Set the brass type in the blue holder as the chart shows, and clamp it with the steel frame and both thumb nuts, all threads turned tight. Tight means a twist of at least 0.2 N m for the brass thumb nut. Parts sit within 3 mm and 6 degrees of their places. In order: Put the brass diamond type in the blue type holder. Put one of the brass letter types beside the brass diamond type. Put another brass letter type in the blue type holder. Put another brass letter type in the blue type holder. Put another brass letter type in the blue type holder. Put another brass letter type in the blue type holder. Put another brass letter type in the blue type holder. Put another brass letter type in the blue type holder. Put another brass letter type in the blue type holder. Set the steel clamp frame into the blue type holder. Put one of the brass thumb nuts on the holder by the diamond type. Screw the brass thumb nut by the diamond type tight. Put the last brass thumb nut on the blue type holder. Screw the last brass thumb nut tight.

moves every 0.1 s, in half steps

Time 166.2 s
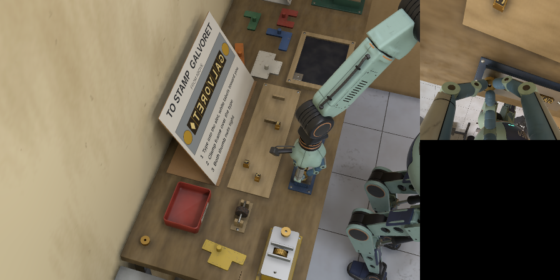C554 R557839466501600500557500582012t500487643i513506644m488508644e613716491

R499506498500570500500i480490487
R500500500500482500500
hold
R499502498
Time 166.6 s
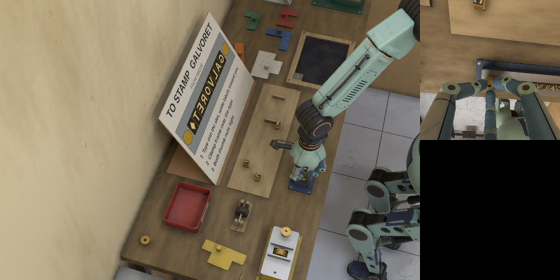C554 R556839466501600500566499575012t500487643i513506644m487508645e614716491

hold
hold
R500506497500494500500t500510495m519488487
R499508496498482501500t500506497i487494492m513492491
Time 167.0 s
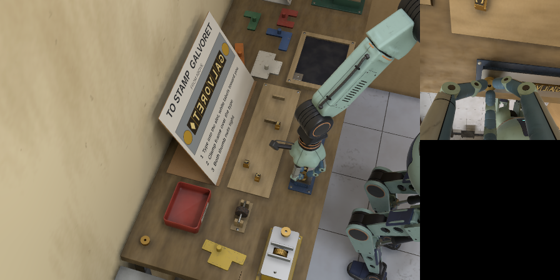C554 R556839466501600500566499575012t500487643i513506644m487508645e613716491

R499508496498450501500t500496501i499501499m501498498
R499508496500416500500t500489504i508505502m493504502
R499508496500394500500t500487505i510505503m492506503
R500508497500384500500t500487504i512504503m491507503
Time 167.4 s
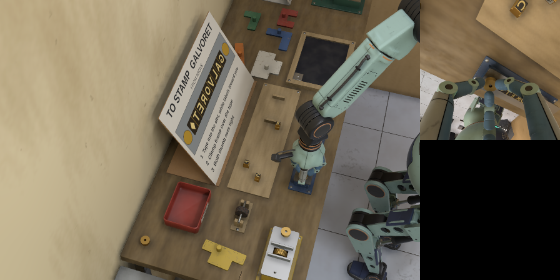C554 R556840465500600500517500599024t500479646i516511645m482509645e613716491

R500504500499382498500t500495501i510502503m493506502
R500500500499382498500t500500499i502500501m498502501
R500500500497386500500t500502500i499499500m501500500
R498500501497386500500i497499499m504501499
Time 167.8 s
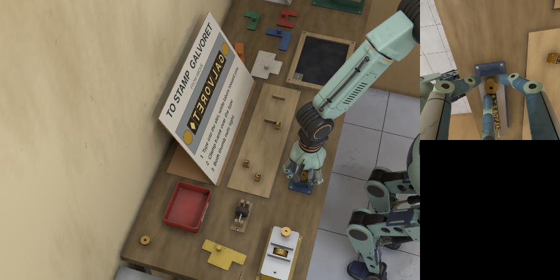C554 R557840465501600500435500576037t500475646i523513647m473508647e613716490

R495500504498382501500m505502499
R494500502498384501500m507507500
R496500501500382500500m504507501
R500500500500384500500
